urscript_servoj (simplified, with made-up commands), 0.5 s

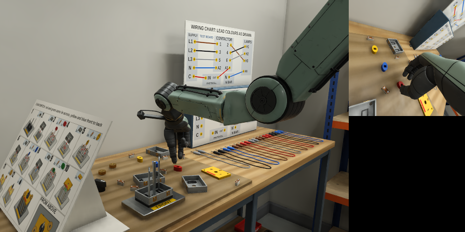R joints -20 31 60 -34 -75 58, 729 131 65, -5 -7 -100, 82 -57 0, 29, tips 19 32 148, 31 80 150, 8 80 150, -13 48 79. Torso joints 788. Base. Camera -166 519 399, 90 -38 -19, -39 -92 2
servoj([-0.3533, 0.5422, 1.0543, -0.5888, -1.3003, 1.0091])
rq_move(191)
set_thumb([0.019, 0.032, 0.148])
set_index([0.031, 0.080, 0.150])
set_middle([0.008, 0.080, 0.150])
set_ring([-0.013, 0.048, 0.079])
set_torso([0.788])
set_base([0.000, 0.000, 0.0000])

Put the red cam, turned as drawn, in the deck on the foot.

servoj([-0.3503, 0.5497, 0.9352, -0.6086, -1.2061, 1.0720])
set_middle([0.008, 0.081, 0.149])
